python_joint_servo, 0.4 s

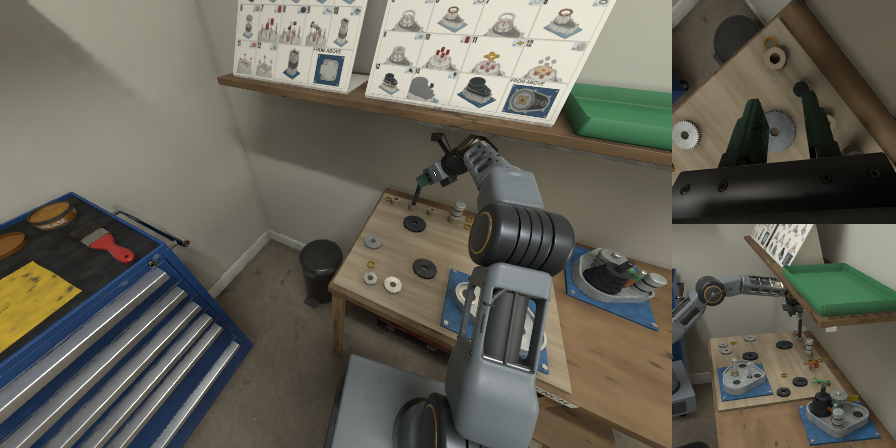R joints 1 41 60 32 58 118, 703 73 971, 39 44 -81, 75 -66 0, 33. Torso joints 379. Base. Camera 18 189 1408, 67 19 -72, 28 -96 0
arm.servo_j([0.019, 0.721, 1.050, 0.562, 1.010, 2.059])
arm.gripper.move(0.033)
torso.move(0.379)
base.move(0.000, 0.000, 0.000)

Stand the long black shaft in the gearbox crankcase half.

arm.servo_j([-0.012, 0.882, 0.786, 0.514, 1.085, 2.153])
